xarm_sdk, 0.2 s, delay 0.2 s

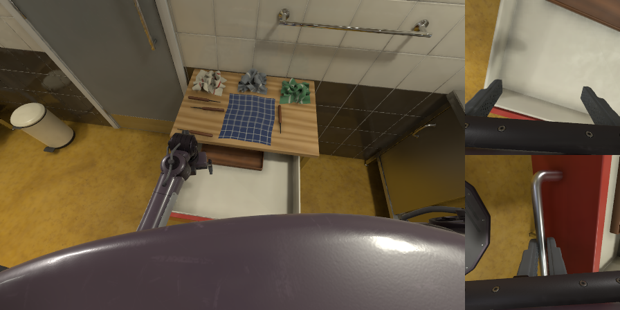R 191 -16 42, 63 -15 -76, 73 -19 65, 12. L 431 106 204, 0 0 -100, 0 -100 0, 110. Base. Camera 119 -6 903, 47 -5 -88, -11 -99 0
right.set_servo_cartesian([191.0, -16.2, 41.8, 139.4, -0.5, 75.8])
right.set_gripper_position(90)
left.set_servo_cartesian([430.8, 106.3, 203.7, 180.0, 0.2, 0.0])
left.set_gripper_position(850)
base.move(0.0, 0.0, 0.0)

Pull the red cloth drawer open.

right.set_servo_cartesian([184.4, -16.1, 42.3, 139.5, -0.2, 75.5])
right.set_gripper_position(0)
left.set_servo_cartesian([431.0, 105.9, 203.8, 180.0, 0.1, 0.0])
base.move(0.4, 0.0, 0.0)
